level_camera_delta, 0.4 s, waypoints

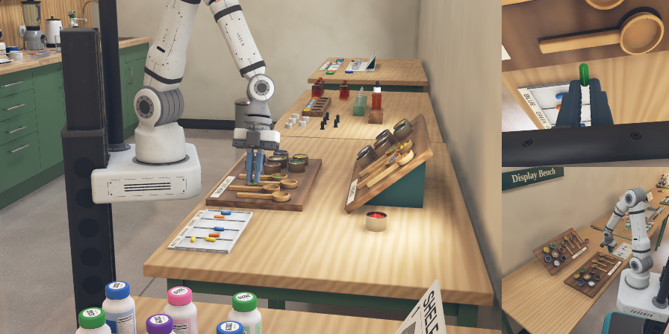R 3 460 1602, -9 95 -31, 96 1 -27, 9. Base. Camera 541, 0 26 97, 100 1 0

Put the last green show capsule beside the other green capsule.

R556500631470495507498
